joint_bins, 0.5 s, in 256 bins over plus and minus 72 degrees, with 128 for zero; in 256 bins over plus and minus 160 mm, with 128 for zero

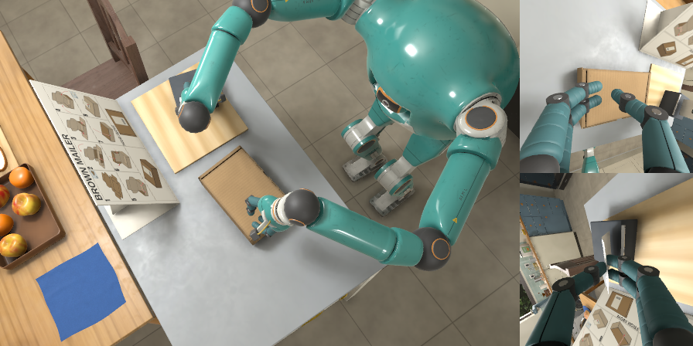R joints 145 45 -119 61 -80 112 137, 603 -295 952, -18 -67 -72, 18 69 -70, 0, tips 0 -7 145, 12 6 146, -12 7 146. L joints 109 56 -46 86 -93 84 -28, 646 90 948, 30 -40 -87, 9 -89 44, 12, tips 0 16 145, 12 -14 147, -12 -14 147. Torso joints 326. Base. Camera 727 392 2018, -13 -34 -93, -83 55 -8

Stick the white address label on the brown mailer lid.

132 128 129 134 126 127 125 0 128 128 128 128 128 128 128 128 128 128 128 128 128 128 128 128 26 128 128 128 128 128 128 128 128 128 128 128 128 128
